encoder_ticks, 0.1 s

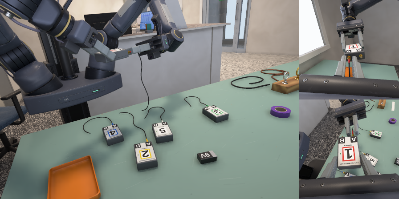R joints -6 37 8 79 26 69 82, 504 3 278, -16 73 -66, 98 21 0, 54. L joints 29 37 19 102 67 69 29, 500 100 273, 20 -98 0, -95 -20 -23, 14. Torso joints 502. Camera 1022 -207 362, -76 52 -40, 59 80 -9
1981,2474,2137,2945,2341,2838,2979,54,2381,2473,2259,3209,2809,2835,2376,14,502

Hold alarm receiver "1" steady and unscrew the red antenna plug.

1981,2474,2138,2945,2342,2838,2978,45,2407,2482,2299,3209,2793,2813,2034,14,502
